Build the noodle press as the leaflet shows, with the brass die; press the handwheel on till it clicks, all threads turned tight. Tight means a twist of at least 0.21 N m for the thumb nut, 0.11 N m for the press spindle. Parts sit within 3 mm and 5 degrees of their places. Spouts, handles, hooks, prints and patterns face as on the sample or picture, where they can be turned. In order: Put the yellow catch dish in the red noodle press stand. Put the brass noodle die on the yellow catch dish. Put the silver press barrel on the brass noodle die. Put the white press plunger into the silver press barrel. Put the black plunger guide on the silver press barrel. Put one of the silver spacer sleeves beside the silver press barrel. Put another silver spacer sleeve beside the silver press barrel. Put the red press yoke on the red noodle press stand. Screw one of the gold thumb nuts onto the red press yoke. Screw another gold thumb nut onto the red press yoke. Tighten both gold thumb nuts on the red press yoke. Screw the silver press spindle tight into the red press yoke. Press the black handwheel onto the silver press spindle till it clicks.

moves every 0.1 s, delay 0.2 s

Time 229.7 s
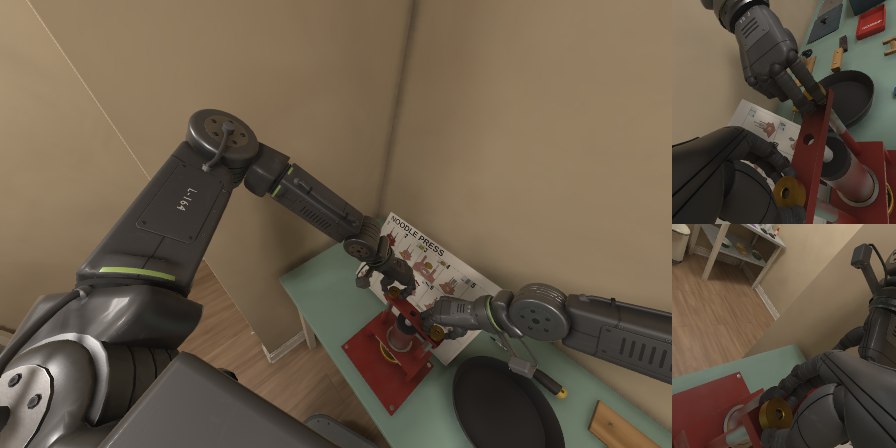C544 R556630297500600500413500549023t512522604i520558605m505557605r492534550l482534545e621552239 L536630322498600500401498517023t512478604i520444605m505442605r492466549l482467544e455541332

R498500499500549500500t504517495r500501499l500501499 L498499500499550499500
R499499499501556500500 L499499499498557499500t497485496i499510497
R500499500502557500500 L499499499498557499500e532528497
R500498501502550500500 L499499499498549499500
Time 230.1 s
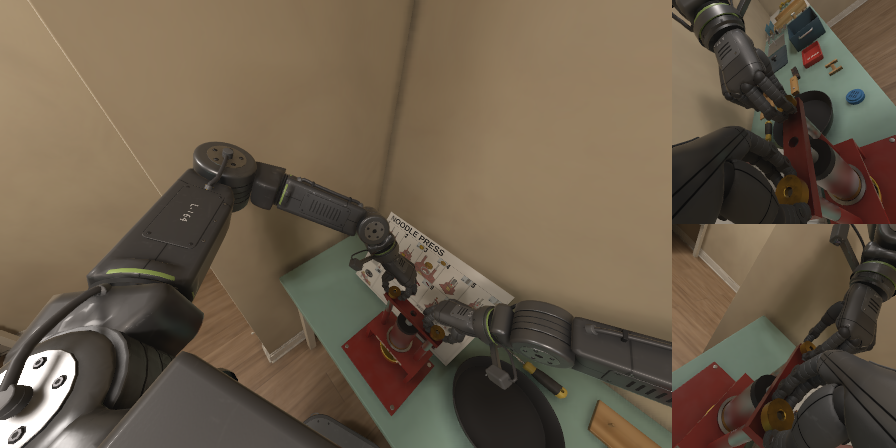C544 R556630297500600498440501580023t510522604i520557605m505558605r492534549l482535543e623558234 L537629322498600501417498556022t516479604i520443606m505443605r491465547l482465543e452556333

R500498501502539500500t506517495i499490498m500490497r500501499 L500499499498538499500t496486496r500499499e533504497
R500498500501524500500 L500499499499523499500
hold
R499499500
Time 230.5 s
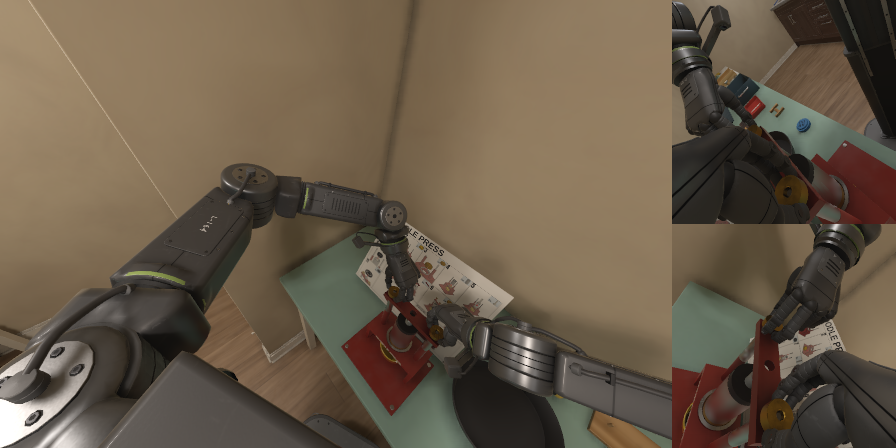C544 R556630297499600500492500600023t512522604i520557605m505558605r492535548l482535543e621568236 L536630322499600500459500591022t515479604i520444606m504443605r491465547l482465543e461563333

Rt502514496i499492498m499493498r499501499
Rt502513497i499493498m500494498
Rm500494498 Lt497487496i498509497
R500499499500497500500t501506499i499497499m500497499 L500499499500497501500t499494499i499504499m500503499
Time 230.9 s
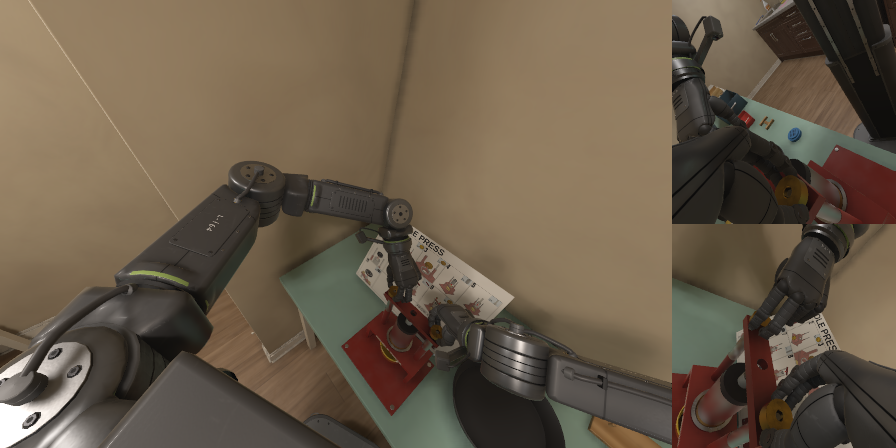C544 R556629297499600500502500600023t513521605i521557606m505557605r491536547l482535543e620570237 L536629322500600500468500595022t514479604i521444606m505443605r491464547l482465542e463562332

R500499499500492500500t501500500i500501500m500501500r501499500 L500499499500492501500t500501500i500499500m500499500
R500499499500479500500t501500500i500501500 L500499499500479500500
R499500499500465499500t501499500i500502500m500502500e507479489 L500499499500465500500t500501500i500498500m500498500
R499500499500454500500t500499500i500502500m500502500 L499499499500454500500t500502500m500498500
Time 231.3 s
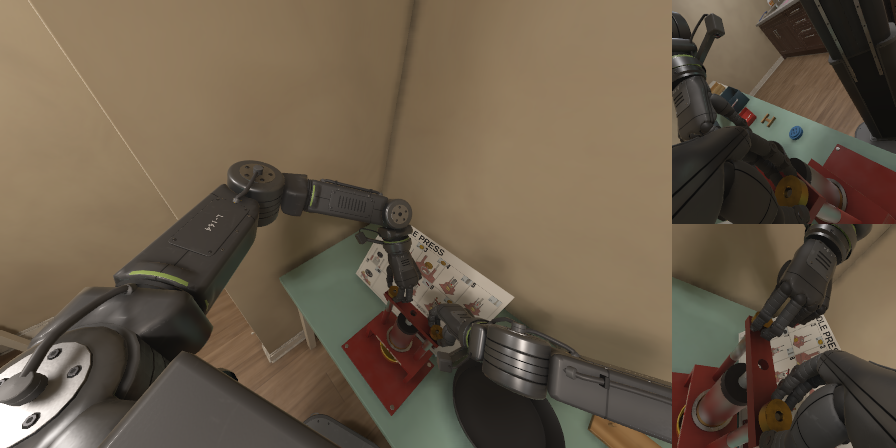C544 R556629297499600500497500600026t513519605i521558606m505558605r492535547l482535543e621569236 L537629322499600500464500593025t514480605i521443606m505442605r491464547l482465542e463561332

R499499499501448500500m500502500 L498499499500448500500t500501500i500499500m500499500e470478502
R499498499501448501500 L498499498500448499500
R500498500501450501500 L499499498500449499500
R501498502502455501500e494472519 L499499498500453499500e507452497
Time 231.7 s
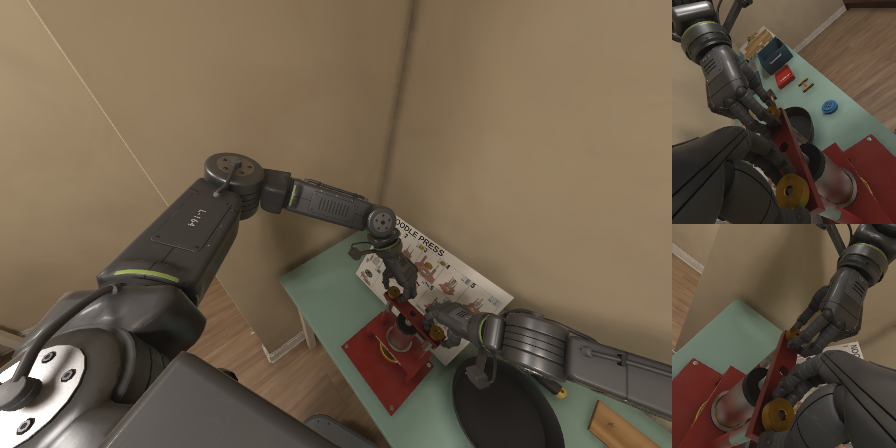C544 R555630297500600499449501586029t513519605i521560606m505561605r492535547l482535543e623562233 L537630322498600501423498564028t514482605i521441606m505440605r491464547l482465542e454558333

R501498503502461501500e496492513 L499498498499460499500e512458496
R501498502502465501500 L499498496498465499500e502483498
R499498499501466501500m500499500r500500503l500499503 L500498495498468499500e484517502
R497498498500461501500r500499503 L500499497500462499500e477541503
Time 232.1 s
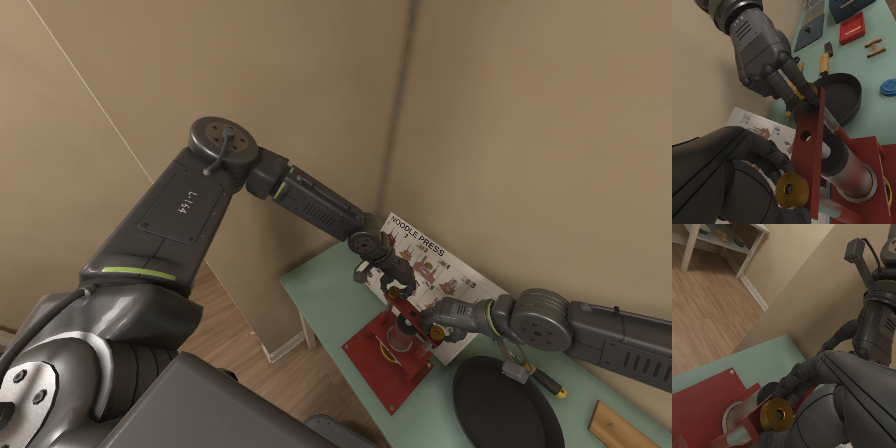C544 R556630297500600500414500551029t513519605i521560606m505561605r492535547l482535543e622553238 L536630323498600501402498519029t514482605i521440606m505440605r491464547l482465542e454544333

R496499499500455500500l500499503 L499498501501454499500
R497499499500449500500i499499500r500500502 L499498503502448499500
R498498499501447501500 L500497503502446498500e507535499
R499498499500453501500r500500502l500500501e483506532 L501497502502452498500e515521500
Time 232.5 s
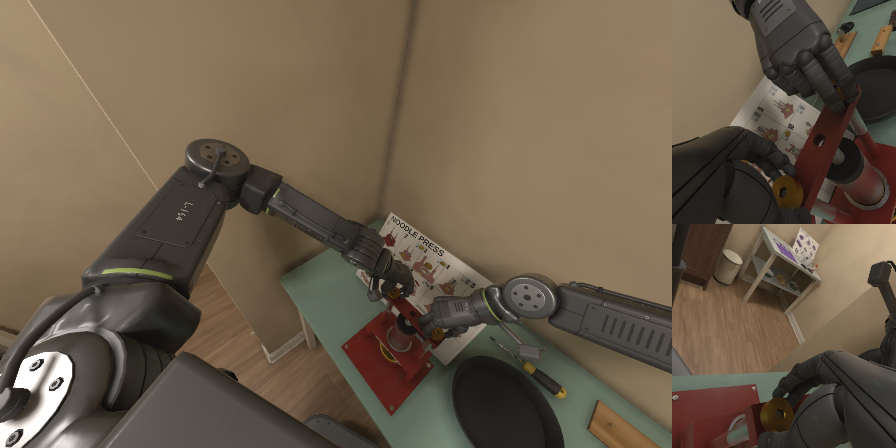C544 R556630297500600500400500509029t513518605i521561606m505560605r492534550l482534546e620557242 L536630321497600499403497476029t514482605i521441606m505439606r491464547l482465542e449552333

R499499499500462501500r500499502l500500501 L501498500501461498500
R499499499500476500500r499499504l501499503e488498520 L500499499501475499500e517505500
R499499499500487500500 Lt499500500i500499500r500501503l500501501
L499499499
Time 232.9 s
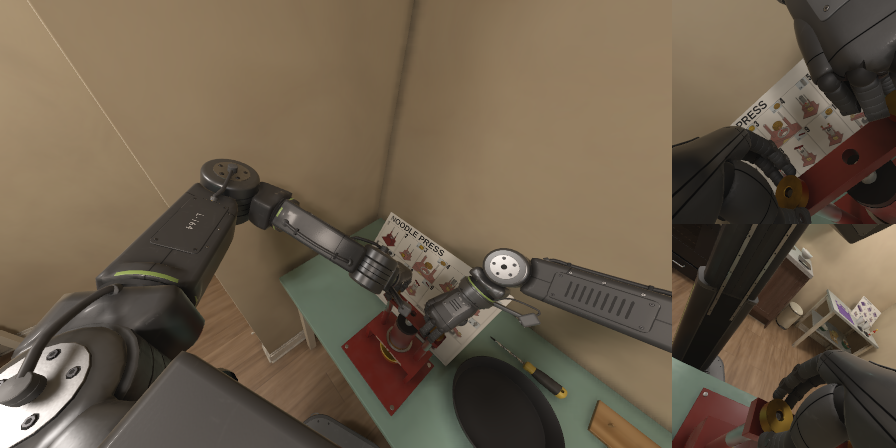C544 R556629297499600500408499460029t513518605i520560606m505560605r492534552l482534547e615560251 L536629322500600499427499432029t514482605i521441606m505440605r491464547l482465542e451561333

Rl500500501 Ll500501504
Li499500500r500502503
Lm501500500r500502503
Rt500507500i500494500m500495500 Lt499495500i499507500m501505500r500501505l501501504
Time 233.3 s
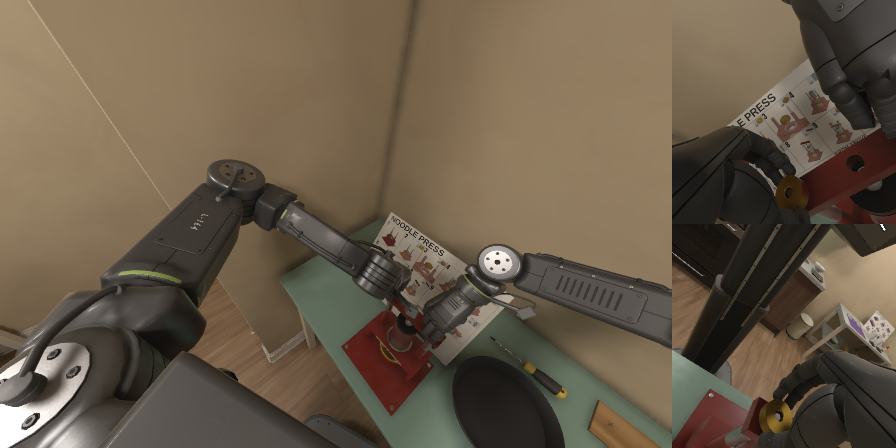C544 R556629297499600500412499453029t513518605i520560606m505560605r491533555l482533550e614559254 L537630322500600500432500427029t513482605i521440606m505440605r491465550l482467545e454561333

R499500499500501500500
R499500499500502500500t500504500i500493500m500497500 L499500499500501500500t500499500i500507500m500505500r500499503
R499500499500504500500t500507498i500497499m500497499 L499500499500503500500t500494499i500504499m500503499r500499501
R499500499500509500500t500514496i499494498m500495498r500501498l500500498 L499500499500509500500t501487497i499506498m500505498r500499498l500499499
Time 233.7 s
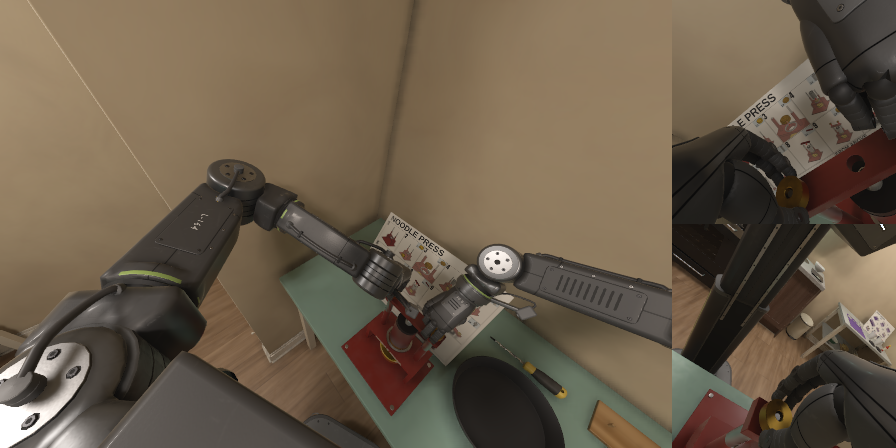C544 R556629297499600500411499454025t513520606i520558606m505558606r491533555l482533550e614559254 L537629322500600500432500427025t513481605i520443606m506443606r492467555l482468549e454561333

R499500499500519500500t501519494i499492497m500492497r500500497l501500498 L499500498500519500500t501481495i499509497m499507497l501500498
R499500499500531500500e512495480 L499500499500531500500m499507497r500500498l501500498
R499500499500543500500r500500498l501500498 L498500499500543500500t501481495i499510497m500509497r500500498l501500498
R499499499500550500500t503517495i498492498r500500498 L498500499499550500500r500500498l500500498
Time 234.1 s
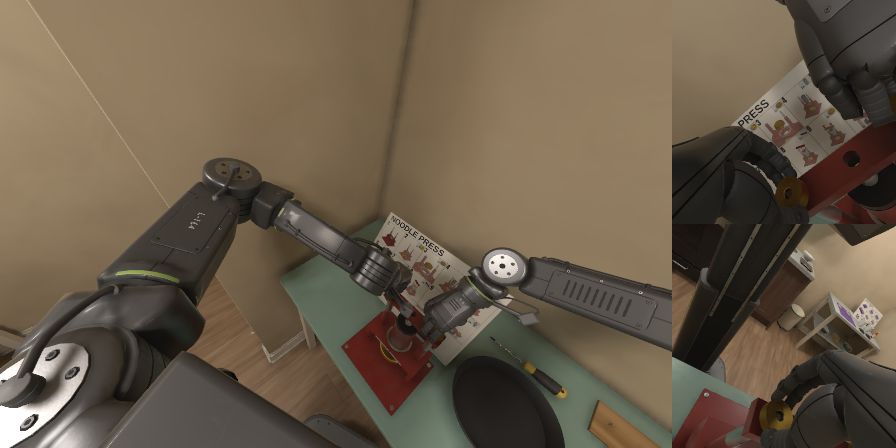C544 R555630297499600500406499466023t512522605i521557605m505558605r491534553l482533548e615559252 L537630322499600500423499436023t513480605i520444606m505444605r492466553l482467548e452561333

R499499499500551500500r500500498l500500498 L498500498499552500500r500500498l500500498e506456499
R500499499500549500500 L498500498499550499500
R499499499500543501500r500500498l500500498 L499499500500543498500t503483495m499510496r500500498l500500498e530450495
R499499499500537501500e505492487 L500499502501535498500e522469496
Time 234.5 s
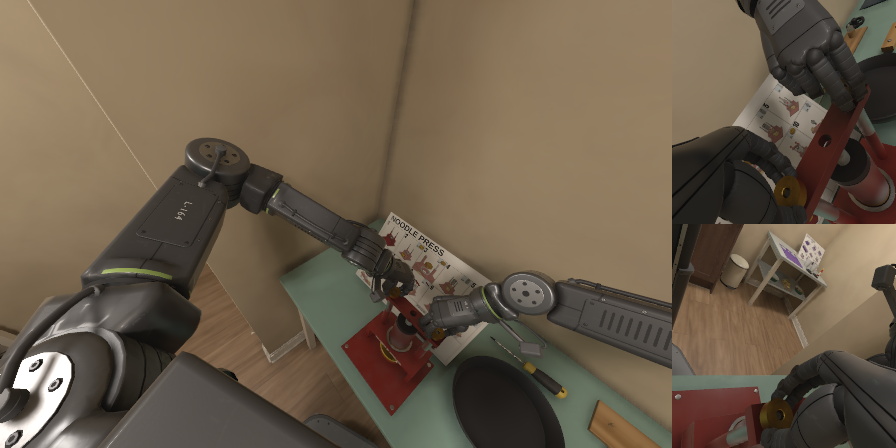C544 R556630297501600500402501519023t513522605i520557606m505558605r492533551l482533546e620556243 L536630322498600499401498486022t511478604i520444606m506442606r492466551l482467546e449552333

R499499499500533501500 L501498503501530498500e495521502
R498499499500532501500t501514496m500493497r500501498l500501499 L501499502500530499500t503484495m500511496r500499498l500499499
R498500499500538500500t502515496m500492497 L499499501499538499500
R498500499500547500500t503516495m500491496l500501499 L499499500499548499500t498482495m500508498
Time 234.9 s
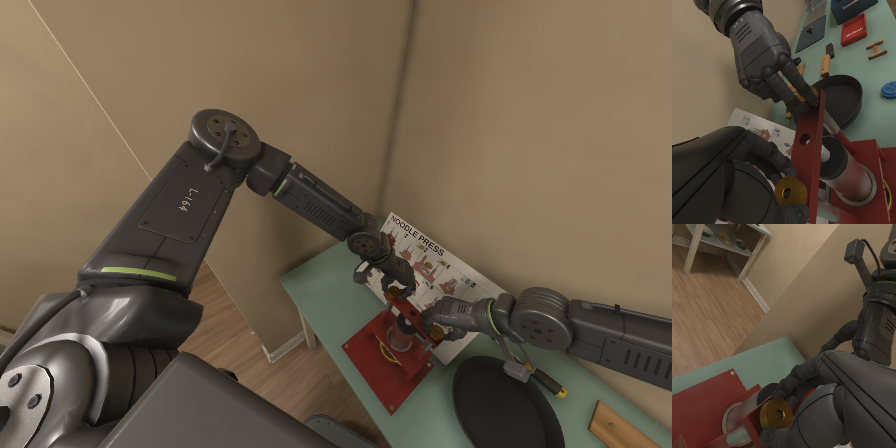C544 R556629298500600500418500558023t513523605i520558606m505558606r492533549l482533544e621552239 L537629322499600500403499526022t515479605i521445605m505444605r492466549l482467544e455541333

R499500499500555500500r500501499l500501499 L499499499499556499500e516541499
R500499500501559501500t505517495 L499499499499558499500
R500498501502553501500 L499499499498552499500t495483495m500508497r500499499l500499499
R500498501502543500500 L499499499498542499500e535508497
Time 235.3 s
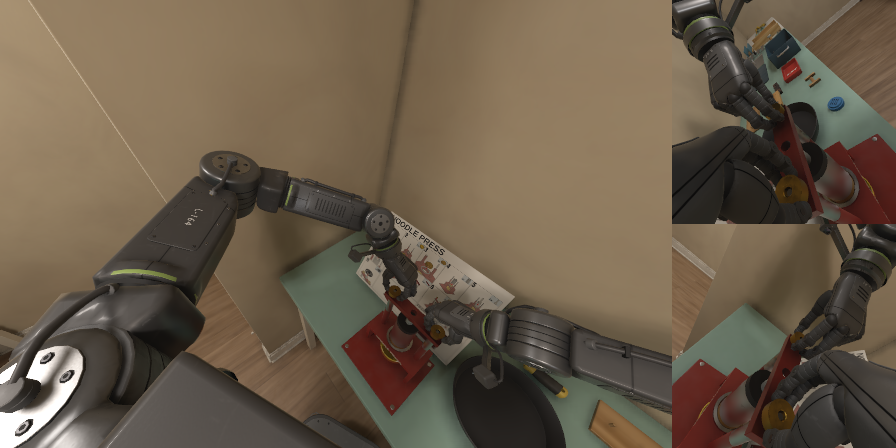C544 R556629297500600498456502590022t511523604i520557606m506559605r492535547l482535543e623560234 L537629322499600501429499571022t517478604i521444606m505444606r492465548l482466544e453558333

R500499500501528500500 L500499499499527500500
R500499500 L500498499500515500500
Rm499492497r500501500
hold
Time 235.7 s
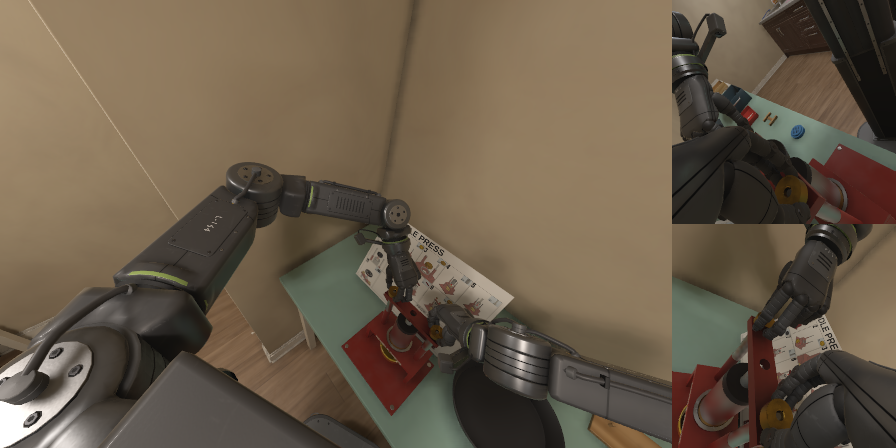C544 R556629297499600500500500600023t513522605i520557606m506558605r492535547l482535543e621568237 L536630322500600499466501594022t515478604i521444606m505444606r492464547l482465543e462562333

R500499500500501499500 L500499499t495483495m501509496
hold
hold
hold
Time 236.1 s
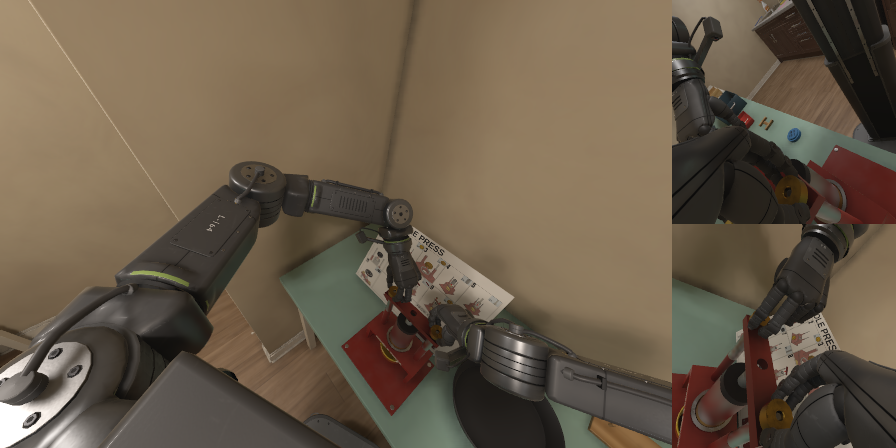C544 R556629297499600500503500600023t513522605i520557606m505557605r492536547l482535543e621569237 L537629322500600500469500595022t515478605i521444606m505443606r492464547l482465543e464562332

R500499500500495500500t502510498i499495499m500496499 L500499499500495501500t498491498i499505499m500505498
R500499500500488500500t500501500i500499500m500499500 L500499499500488501500t500499500i500501500m500501500
R500499499500474499500t500499500i500501500m500501500 L500499499500474500500t501501500i500499500m500499500
R500500499500461499500t500499500i500502500m500502500 L500499499500461500500t501501500i500498500m500499500e473490503
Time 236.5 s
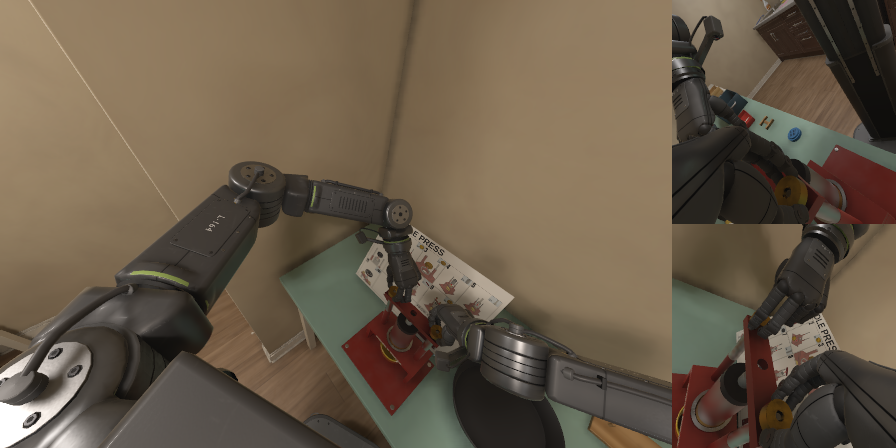C544 R556629298499600500500500600023t513521605i520557606m505558605r492536547l482535543e621569237 L536630322500600500467500594023t514479605i521444606m506443606r492464547l482465543e464562332

R499500498500451500500t499499500i500502500m500503500 L499499499500452500500t500501500i499498500m500498500
R499499498500448500500 L498499499500448500500t500502500i500498500m500498500
R499498499501448501500m500500499e499458513 L498499499500448500500i500498500e483466500
R500498501501451501500m500499500e495460520 L499499498500450499500t500501500e495458499
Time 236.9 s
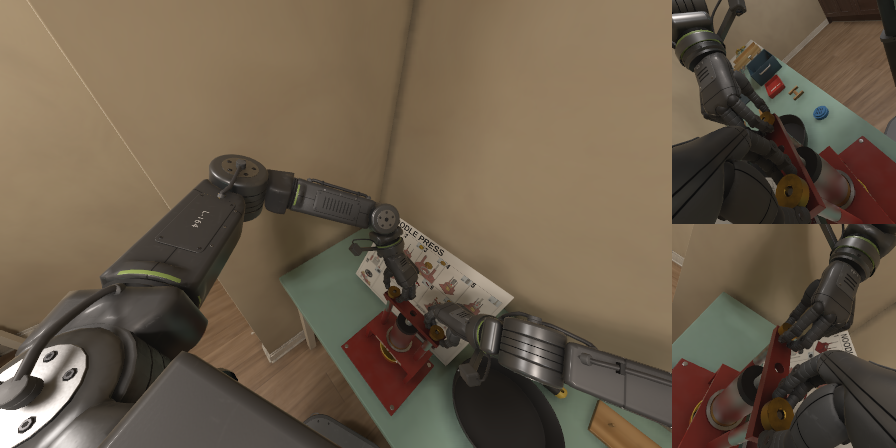C544 R555630297500600499458501591028t513519605i520560606m505560605r492536547l482535543e622564233 L537630322499600500431499572028t514481605i521441606m506441606r492464547l482465543e456559333

R502497502502457501500m500498500e495476519 L500498498500455499500i500498500r500500501l500500501e511450496
R502497503502463501500 L500497497499461499500t500499500e512462496
R500498501501466501500 L500498495498466499500r500500501e498492499
R499499499501465501500 L499498495499466499500t499499500i499501500r500502503l500500501e482527502
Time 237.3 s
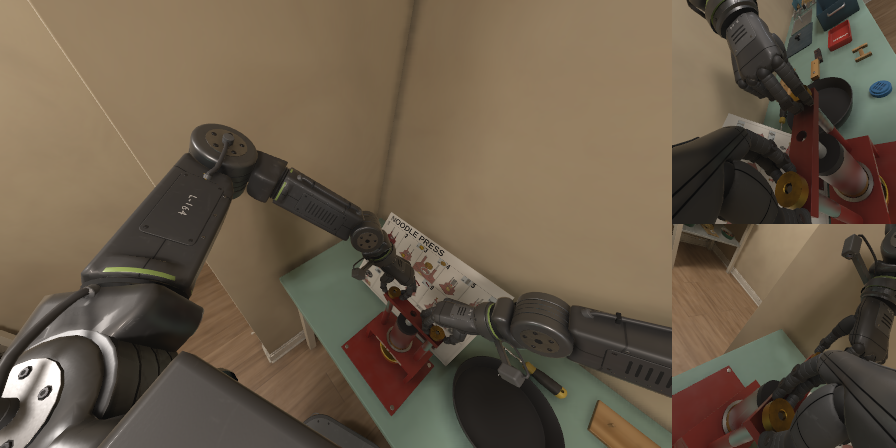C544 R556630297500600499418501557028t513519605i520560606m504560605r492536547l482535543e622553237 L537630323498600501403498525031t514482605i521439606m506439606r492464548l482465543e453547333

R497499499500459501500 L499499498500460499500i499501499m499500499l501502503
R497499499500453500500 L499498502501452499500r500502503l500501503
R497498499500448501500i500499499 L500498503502447498500r500500502
R499498499501448501500 L501497502502447498500m500502500r500500502l500500501e510534499
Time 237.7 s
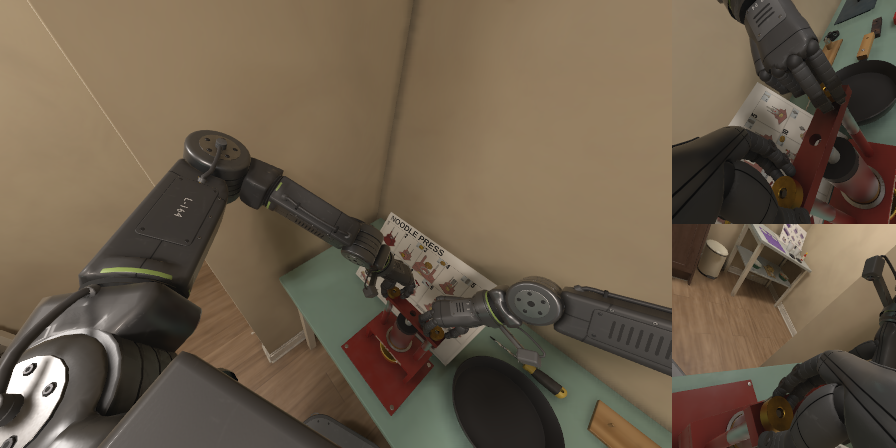C544 R556630297500600500402500519029t513519605i520561606m504560605r492536547l482535543e621555241 L536630321497600498401497486030t513481605i520440605m506438606r492466551l482466545e450549333

R499499499501455501500e483505531 L501497501502455498500m500502500r500499503l501501502e519519499
R499499499501466501500t500499500 L501498500501465499500
R499499499500479500500r500500501l500500501 L500499499501479500500
Rl500499503 Li500501500l500500501
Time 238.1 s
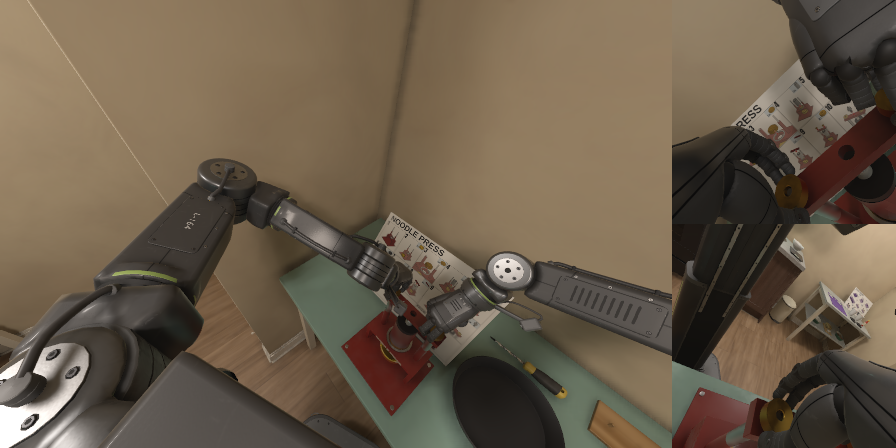C544 R556630297499600500406499465028t513519605i520560605m504559605r492536547l482535543e616560250 L536630322499600499423499436029t513481605i520439605m505440605r492466554l482467548e450561333

Rr500500501 Ll500500501
Rr500498503
Rl500500501
Rt500503499m501500500r500499506l501499505 Lt500498500m500501500r500501501l500500501
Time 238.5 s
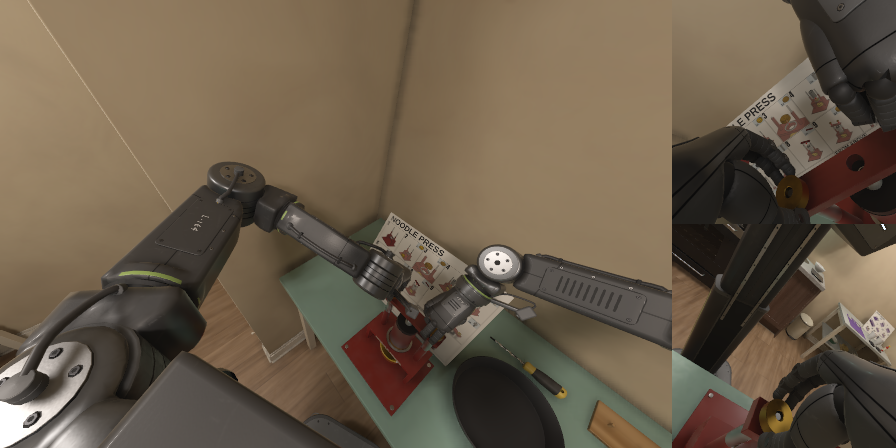C544 R556630297499600500412499453029t513518605i520560605m504559605r492536549l481534545e614560254 L536630322499600500432499427029t513482605i520440605m505440605r492466555l482467549e454562333

Rt500507499i500496500m501496500r500500505 Lt500494500i500504500m500505500
R499500499500501500500 L499500499500501500500
R499500499500503500500t499500500i500496500m500501500 L499500499500502500500t500499499i500504500m500501500
R499500498500505500500t500504499i499499500m500498499 L499500499500504500500t500493498i499501500m500502499
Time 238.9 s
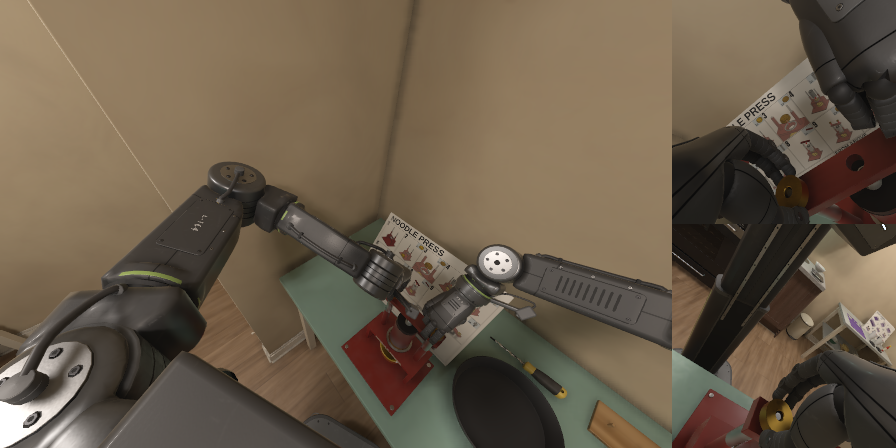C544 R556630297499600500412499453025t513521605i520558605m505559605r492534555l482533550e614560254 L536630322499600500432499427025t513480605i520442605m505442606r492467556l482467550e454562333

R500500498500512500500t500511497i499497499m500495498r500500498l500500498 L499500499500512500500t501487497i499504499m500505498r500500498l500500498e493492501
R500499499500521500500t501515496i499496499m500493498e508497487 L499500499500522499500t501481495i499507498m500508497l501500498
R500499499500534500500t502512497m500495498r500500497l501500498 L499499500500535499500i499508498m500508497r500500497
R499499499500546500500t502512497i499495499m500494498l501500498e516490471 L499500499499546500500m500508497l501500498
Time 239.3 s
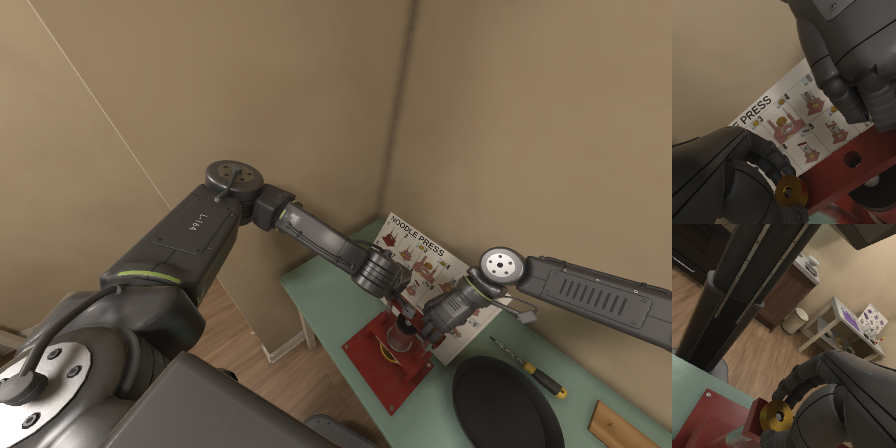C544 R556630297499600500408499461024t512521604i520557605m505558605r492534554l482533549e614560253 L536630322499600500426499432024t513479605i520442605m505443605r492467555l482467549e453562333

R499499499500551500500r500500498 L500500499499551500500r500500498
R499499499500551500500t502512497m499493498r500500498l500500498 L500500498499551499500r500500498l500500498e510454499
R500499499500548501500t502514496i499494498r500500498l500500498 L499499498499548499500e526446496
R500499499500542501500t502516496i499493498m499492498r500500498e506487484 L500499501500541498500m500509497r500500498l500500498e525460496
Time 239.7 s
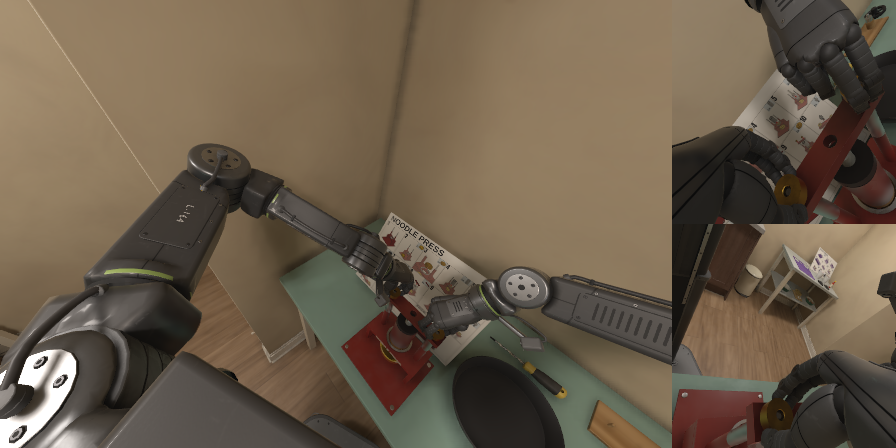C544 R556630297500600500400500509023t512522604i520558605m506558605r492534552l483533547e619557245 L536630322498600499403498476023t513478604i520443605m505442605r492467552l483467547e449554333

R499499498501536501500i499492498r500500498l500500498e505497485 L501498502501534498500
R499499498500532501500t501515496r500500498 L502498501501530498500t504484496m500511497r500500498l500499498e490530503
R498499499500533501500l500501498 L500499500500532499500
R498500499499541501500 L499499499499541499500t500483495m500507498r499499498
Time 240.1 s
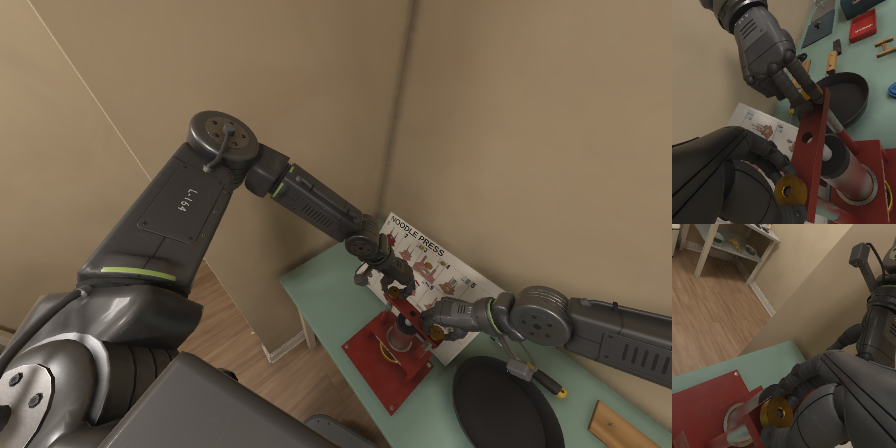C544 R556630297500600500415500553022t513523604i520559605m504558605r492534549l482533545e621553239 L536630322499600500402499521022t514478605i520443605m505443605r492467550l483467545e454542333

R498500499500549500500m501491497r499501499 L499499499499550499500
R499499500501556500500 L499499498498557499500t497483495l500499499e522537498
R500499501502557500500 L500499498498557499500
R500498501502551500500 L499499498498549499500
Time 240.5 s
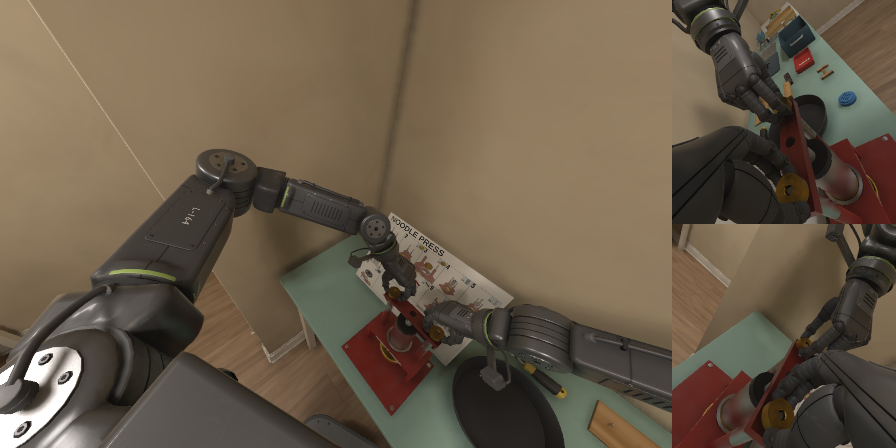C544 R556630297500600498446501584022t511523604i520558605m505559605r492534548l482534543e623558234 L537630323499600501422498562022t516477605i521442605m505443605r492466548l482466544e451557333

R500499500502539500500 L499499498499538500500t496484495i498509497m500508497r500499499e532505497
R500499500501524500500 L499499498499523500500
Rt504516495r500501499l500501500
R500499500500505500500
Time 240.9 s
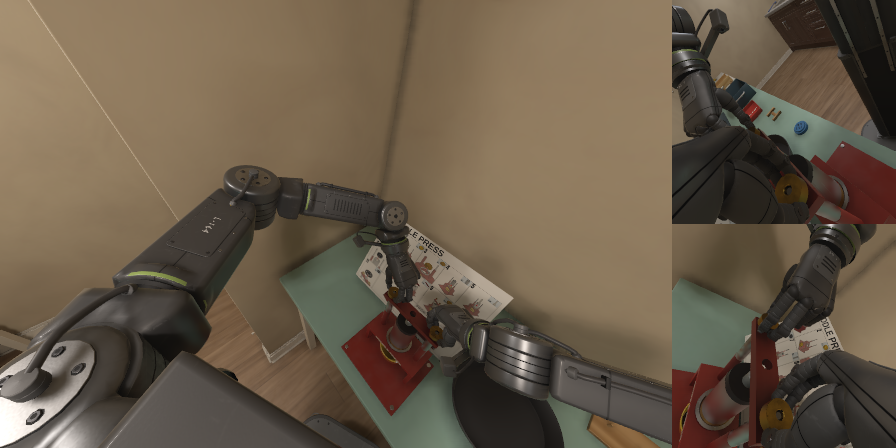C544 R556630297499600500496500600022t512522604i521557605m506558605r491535548l482534543e621569235 L536630323500600500463500593022t514477605i520442605m505443605r492465547l482465543e461563332

L500499498
Li499508498r500499500
Rt502515496i498494499m499494498r500501500 Lt497486496
R499499499500496500500t501507498i499497499m500497499 L500499498500497501500t499493498i500503499m500503499
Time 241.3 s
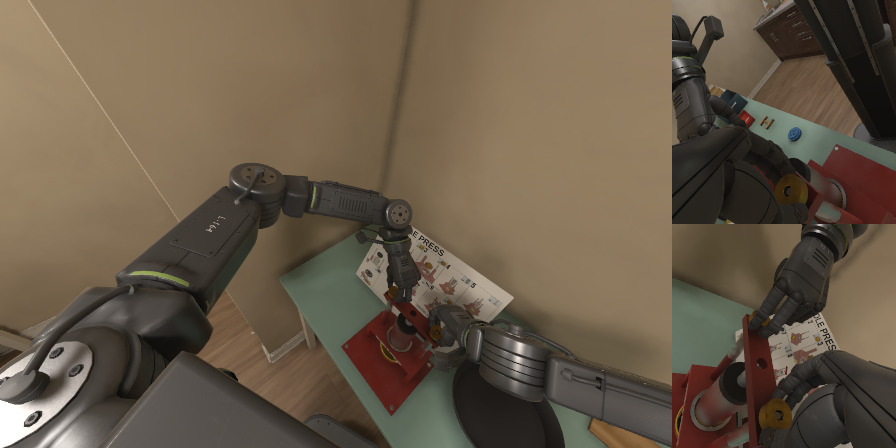C544 R556630297499600500503500600022t514522604i521557605m505557605r491535547l482535543e620571237 L537630323500600499468501595022t514478605i520442605m505443605r492465547l482465543e463563332

R499499499500491500500t500499500i501500500m501500500r500499500 L499499498500492501500t500501500i499500500m500499500r500501500
R499499499500479500500i501501500m501501500r500499500e505487492 L499499498500479501500i500499500
R499499499500465500500t500499500i500502500m500502500 L499499498500465500500t500501500i500498500m500498500e474491503
R499500498500454499500t500499500 L498499498500454500500i500498500
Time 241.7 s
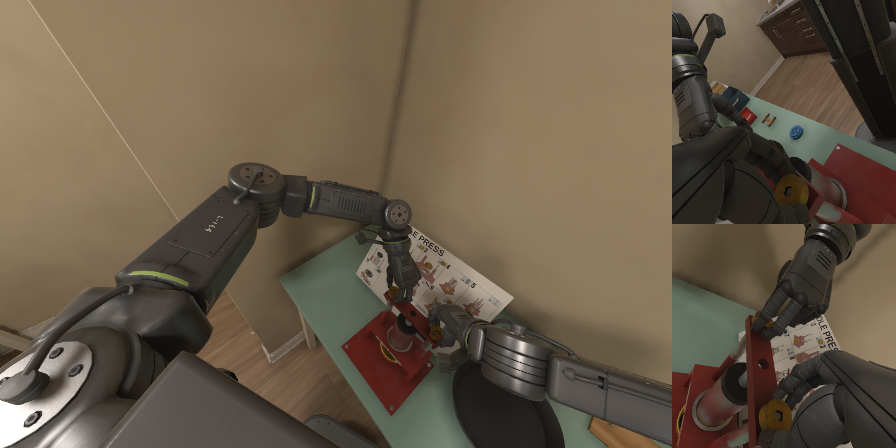C544 R556630297499600500497500600025t514520605i521558605m506558605r492535547l482535543e621570236 L537630322500600500463500593025t514480605i520442605m505442605r492465547l482465543e463562332

R499499499501448500500 L498499498500449500500
R499499499501448501500e502477501 L498499498500448500500i499500500e479469501
R500498500501450501500 L499499499500449499500t500501500i500502500
R501497501502455501500i500499500e494466522 L500498499500453499500r500500501l500500501e507451497
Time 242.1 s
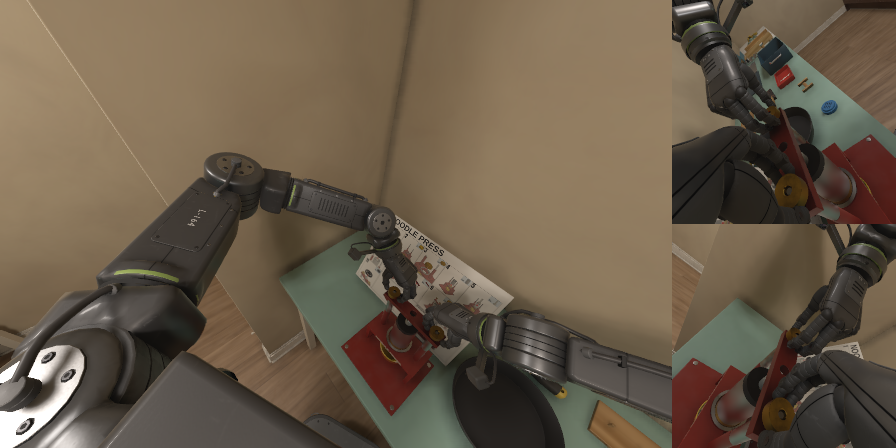C544 R555630297500600499449501586028t514519605i520560605m505560605r492535547l482535543e623563233 L536630322498600500423499564028t514480605i520439605m505440605r492466547l482465543e454558333

R501497502502460501500e494479520 L500498498500460499500e512458496
R501498502501465501500 L499498496499466499500r500500501e502485498
R499499500501467501500 L499498496498468499500r500500501e486518501
R498499499500461500500 L499499497499462499500l500501501
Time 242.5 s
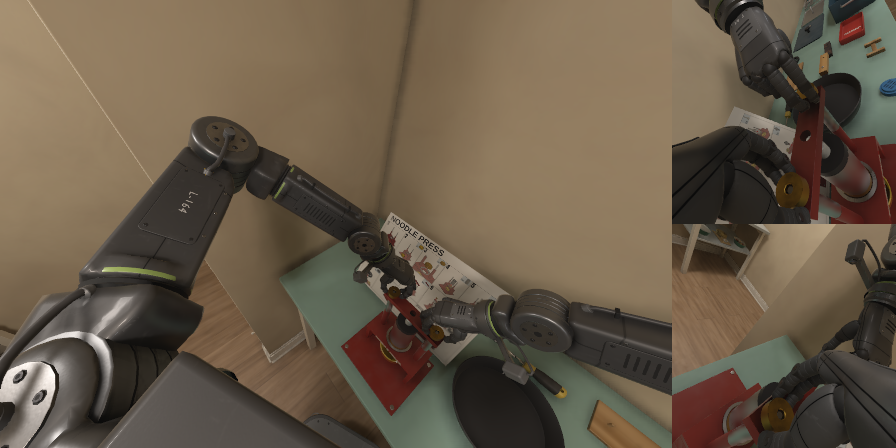C544 R556630297500600500414500551028t514519605i521560605m505560605r492535547l482535543e622554238 L536630323498600501402498519028t514481605i520440605m505440605r492466548l482465544e454544333

R497499498500454500500i500498500 L500498500501454499500
R497498498500449501500i500497499e487513528 L500498502502448498500
R498498499501447501500 L501497503502446498500
R498498499501453501500e482504533 L500498502502452498500e516524499
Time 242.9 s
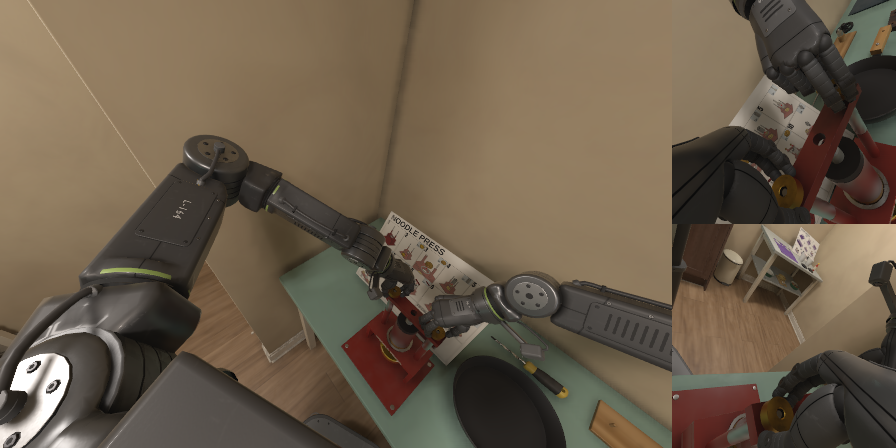C544 R556629297501600500400501509028t514519605i521560605m505560605r492535547l482535543e620557242 L536629321497600499403497477029t514481605i520441605m505439606r492466549l482466545e449551333

R499499499500462501500 L500498501501461499500
R499499499500476500500e488497520 L500499499501475499500e516506500
R499500499500487500500
hold
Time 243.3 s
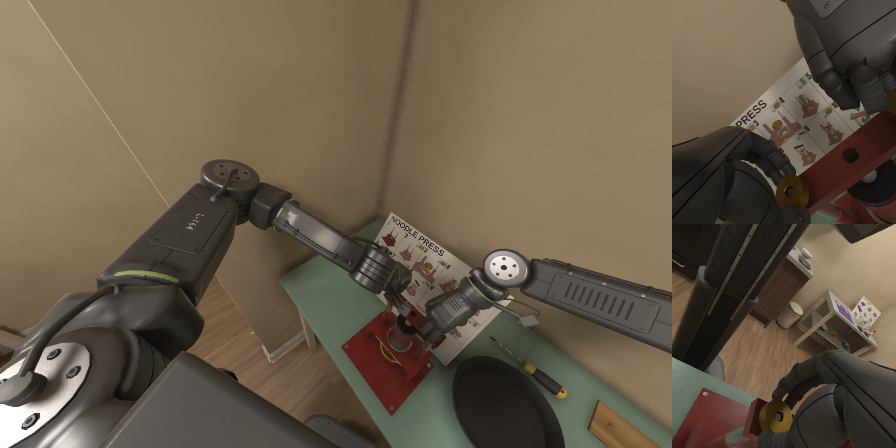C544 R556630297499600500408499460027t514519605i521558605m505560605r492535547l482535543e615560251 L536630322499600499427499432028t514481605i520441605m505440605r492466549l482466545e451561333

Ri500501501 L499499499500498500500
Lr500500501
hold
Rt499505500i499496500m500495500r500499508l501498507 Lt499494500i500504500m501505500r500501506l501501505
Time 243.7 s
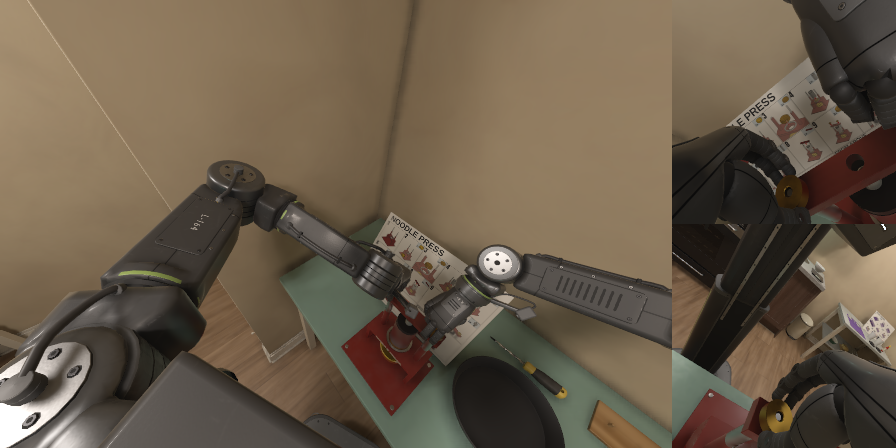C544 R556630297499600500412499453028t514519605i521559605m505560605r492535547l482535543e614559254 L536630322500600499432499427028t514481605i520441605m505440605r492466549l482466545e454562333

R499499499500501500500i499494500 L499500499500501500500
R499499499500502500500t499500500m500497500 L499500499500502500500t499499500i499500500m500505500
R500499499500504500500t500506498i499498499m500498498 L499500499500504500500t500495499i499502500m500502499
R500500499500509500500t501513496i499495498m500495497r500500498l500500498 L499500499500509500500t500489497i499505499m500505498r500499499l500499499
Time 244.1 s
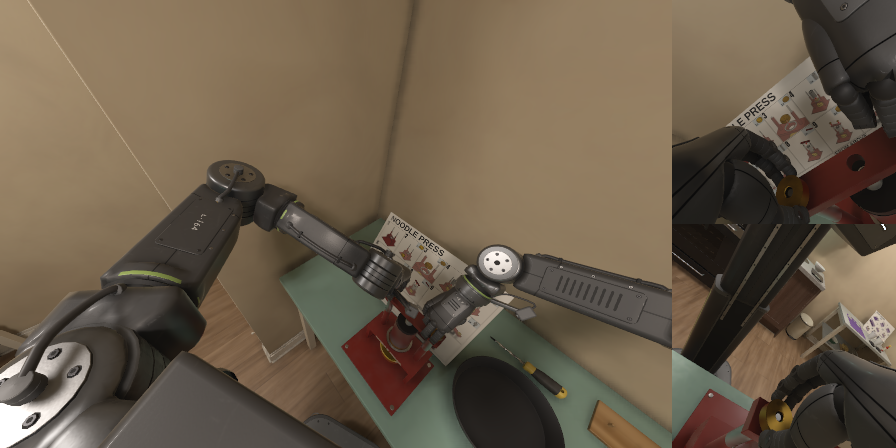C544 R555630297499600500411499454025t513520605i520557606m505557606r492534554l482533549e614559254 L536630322500600499432499427025t513480605i521443606m506443606r492467554l482467549e454562333

R500500499500519500500t501519495i499493498m500493497 L500500499500518500500t501484496i499508498m500507497r500500497l500500498
R499499499500531500500t502517496i499492498 L499500499500530500500
R499499499500543500500m500492498r500500498l501500498e515492473 L499500498500543500500t500484496i499508498m500507498r500500498l501500498e485476501
R499499499500550500500r500500498 L499500498500551500500r500500498l501499498
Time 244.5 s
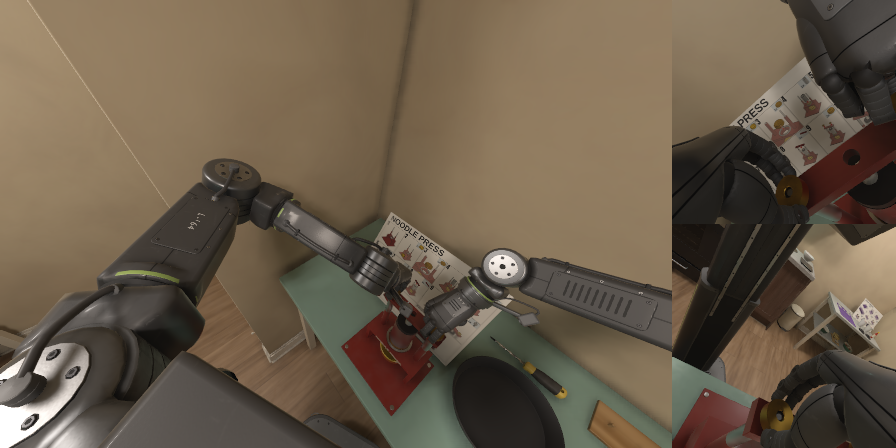C544 R556630297499600500406499466023t513522604i520557605m505557605r492534553l482533548e615559252 L536630322499600499423499436023t514479605i520443605m505443605r492466553l482467548e452561333

R499499499500551500500r500500498l501500498 L499500498499552499500t501482495i499509498m500508497r500500498
R500499499500549500500 L499500497499550499500m499509497r500500498l500500498
R500499499500543501500m499492497r500500498l500500498 L499499500500543499500m499510496r500500498l500500498e529452495
R499499499500537501500e505493486 L500499502501535498500t504484495m500511496r500500498e523469496
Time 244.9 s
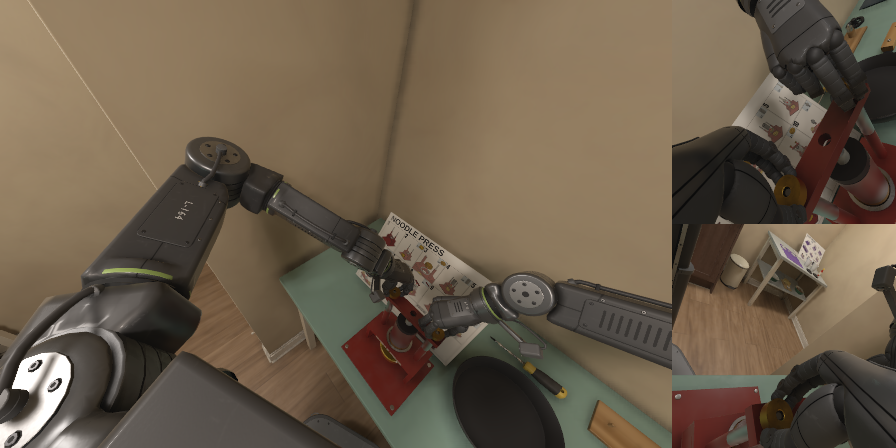C544 R556630297501600500402501519022t513522604i521557605m506557605r492534551l483533546e620556243 L536630322498600499401498486022t512478605i520443605m505442605r492466551l483466546e449552333

R499499498500533501500 L501499502501530498500e495520502
R499499498500532501500i498490497r500501498l500501499 L501499500500530499500
R498500499500538500500 L499499500499539499500t501482495m500508498r499499499l500499499
R499500499500547500500 L498499499499548499500
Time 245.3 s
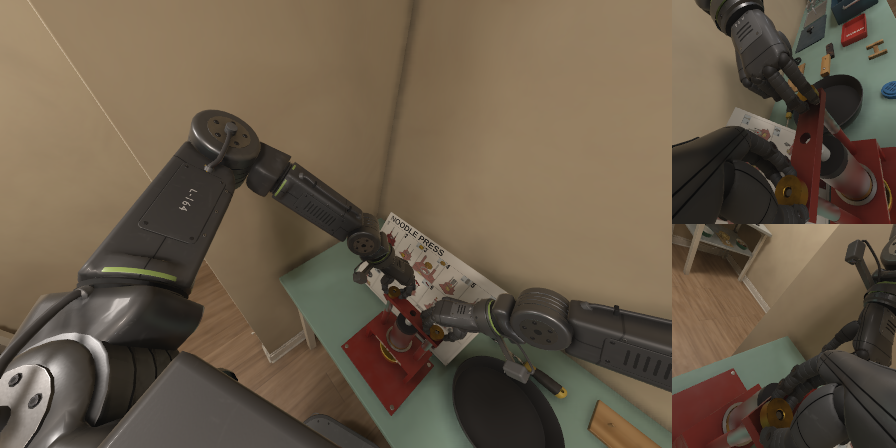C544 R556630297500600500418500557022t513523604i521558606m505558605r492534549l482533544e621552239 L536630322499600500403499526022t514479605i520444605m505444605r492466549l482466544e455542333

R500499500500555500500 L499499499499555499500
R500499500501559500500 L499499498499558499500e532528498
R501498501502553500500 L499499498499552499500t498484495i498510497r500499499l500499499
R500498500502543500500 L499499498499542499500e535507497
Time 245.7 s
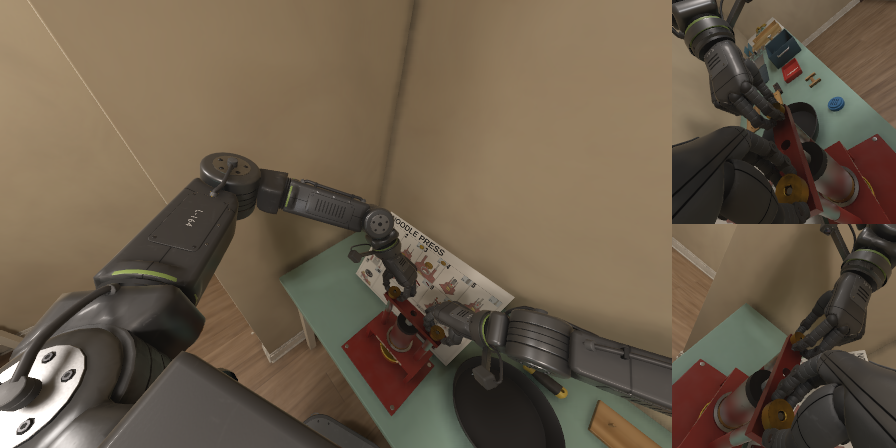C544 R555630297500600498456502590022t512523604i520557605m505558605r492535548l482534544e623560234 L537630322499600500429499571022t515478605i521443606m504443605r491466548l482466543e453558333

R500499500502528500500 L499499498499527500500
R500499500501515500500 L499499498500515500500
hold
L499499499500502500500
